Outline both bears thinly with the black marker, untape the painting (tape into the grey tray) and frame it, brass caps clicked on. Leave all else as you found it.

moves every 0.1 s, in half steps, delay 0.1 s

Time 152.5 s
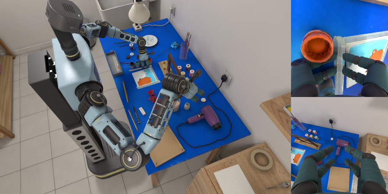C555 R546684384553577537557500418024t519480631i519520631m481520631r481480631e479682310 L485796523509593466524464410011t519514609i519486608m481486608r481514609e415704530

L498486494514500503500
L500484496520500505500
L500482496526500507500
L500478496530500509500
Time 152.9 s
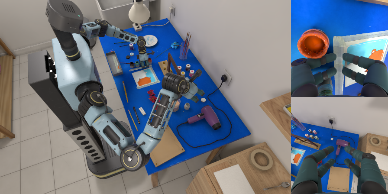C555 R546684384553577537557500418024t519480631i519520631m481520631r481480631e479682310 L485794523508596473524472407011t519514609i519486608m481486608r481514609e415702531

L500476496534500510500e514476507
L498472496534500510500
L500468498534500508500
L498466498524500507500
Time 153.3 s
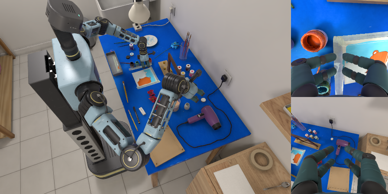C555 R546684384553577537557500418024t519480631i519520631m481520631r481480631e479682310 L485790522502600492525491404011t519514609i519486608m481486608r481514609e416699532

L500466500
L498476500
hold
hold
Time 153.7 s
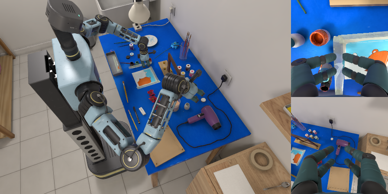C555 R546684384553577537557500418024t519480631i519520631m481520631r481480631e479682310 L485785523500600500526500403011t519514609i519486608m481486608r481514609e417697533

hold
hold
L478470499504516498500
L460444502506530496500
L444424504508542496500
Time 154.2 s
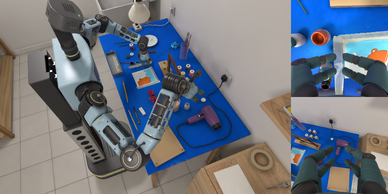C555 R546684384553577537557500418024t519480631i519520631m481520631r481480631e479682310 L484783523500600501522500402011t519514609i519486608m481486608r481514609e413695535

L438424503506546496500
L436430505506546496500
L436438505506546496500
L434448505508546496500
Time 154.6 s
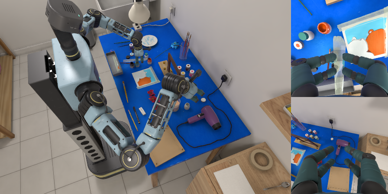C555 R546684384553577537557500418024t519480631i519520631m481520631r481480631e479682310 L474771523504600504497505400011t519514609i519486608m481486608r481514608e401687540

L434458503508548496500
L432468503508548496500
L432476503508546498500
L430486505508546498500
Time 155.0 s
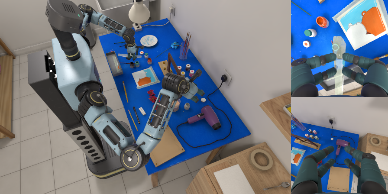C555 R546684384553577537557500418024t519480631i519520631m481520631r481480631e479682310 L464764524508599508470510405011t519514609i519486608m481486608r481514608e389680541

L430492505508546498500
L430498505506546496500
L432502505506546496500
L430508505508546496500
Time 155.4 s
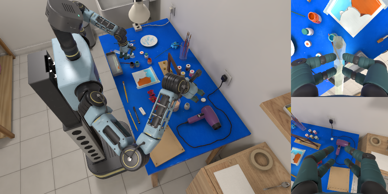C555 R546684384553577537557500418024t519480631i519520631m481520631r481480631e479682310 L452763525512599510447515417011t519513609i519486608m481486608r481514608e378674539

L430514505508546496500
L432520505508546496500
L432528505508546496500e453470482
L434538505508546496500e463476484
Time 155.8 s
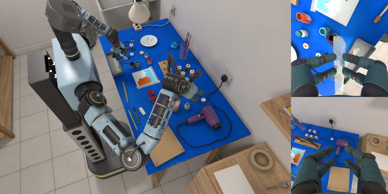C555 R546684384553577537557500418024t519480631i519520631m481520631r481480631e480682310 L441765526518598510427520434011t519513609i519486608m481486608r481514608e370668536

L434546503508544496500e473484487
L438552503506542496500
L446554504506538496500
L456554502504530496500
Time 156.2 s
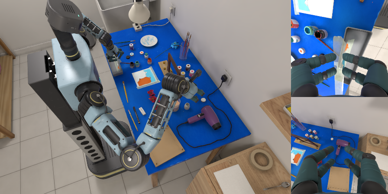C555 R546684384553577537557500418024t519480631i519520631m481520631r481480631e480682310 L431773527522597510414524456011t519513609i519486608m481486608r481514608e366666535

L468550501504522498500
L478536499
hold
hold
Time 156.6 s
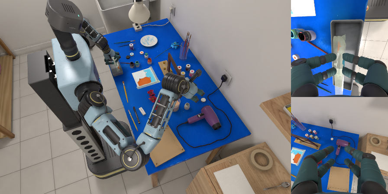C555 R546684384553577537557500418024t519480631i519520631m481520631r481480631e480682310 L426781527525597509409526467011t519513609i519486608m481486608r481514608e367667535

hold
hold
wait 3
L500518498
L500536496
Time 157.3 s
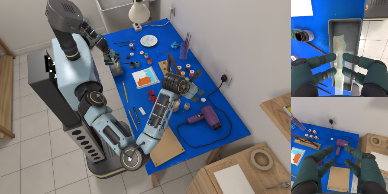C555 R546684384553577536557500418024t519480631i519520631m481520631r481480631e480682310 L426781527524597509409526467011t519513609i519486608m481486608r481514608e368668535

L500548496500502500500
L500544496t500498499m500502499
L500530498t500501500i500499500m500499500r500501500
Lt500508501i500493501m500493501r500507501
